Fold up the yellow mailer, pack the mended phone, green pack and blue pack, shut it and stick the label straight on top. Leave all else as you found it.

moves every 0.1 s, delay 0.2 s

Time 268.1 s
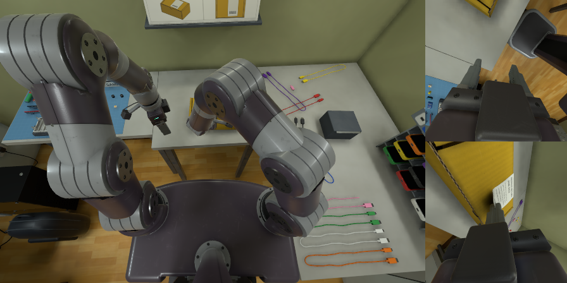C563 R507659366527567569500428569000e512558303 L457648340509600500532497405064e454536297 E500563

R500498497
R500498496
R501498495
R501499495
hold
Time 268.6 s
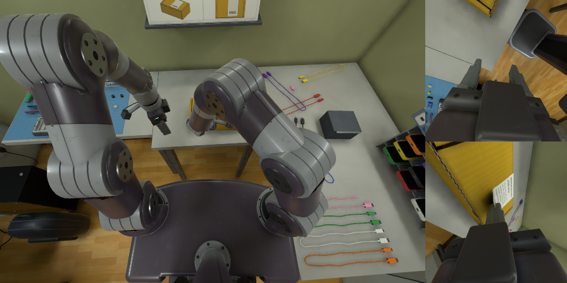C563 R507659365527567569500428570000e512558302 L457648340509600500532497405064e454536297 E500563

hold
hold
R500499498500500500514 L501499499500500500486
hold
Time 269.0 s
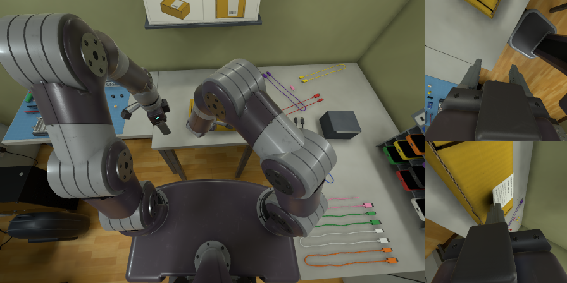C563 R507659364526567569500428570000e512557302 L457648341509600500532497405064e454536297 E500563

R501499499
hold
R501498495
R501496488
